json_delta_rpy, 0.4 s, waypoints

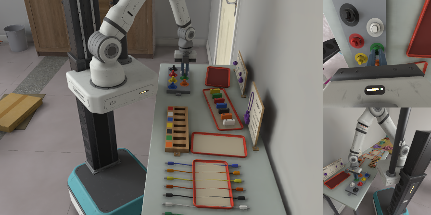R 48 443 50, 0 0 -100, 61 80 0, 9. Base. Camera 1222 -523 846, -68 47 -56, 57 82 0

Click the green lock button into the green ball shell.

{"arm": {"position": {"x": 0.9, "y": -0.5, "z": -0.9}, "grip": 0.18}}
